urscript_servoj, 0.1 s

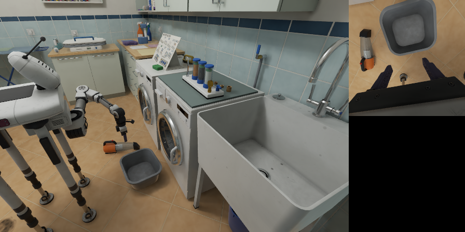R joints -78 108 92 144 -100 -75 -64, 525 26 462, -1 0 -100, -2 -100 0, 80. Torso joints 186. Base. Camera 346 -1067 1307, 43 73 -53, 86 -51 -1
servoj([-1.3548, 1.8783, 1.6006, 2.5164, -1.7410, -1.3072, -1.1108])
rq_move(70)
set_torso([0.186])
set_base([0.000, 0.000, 0.0000])

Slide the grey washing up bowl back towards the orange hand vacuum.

halt
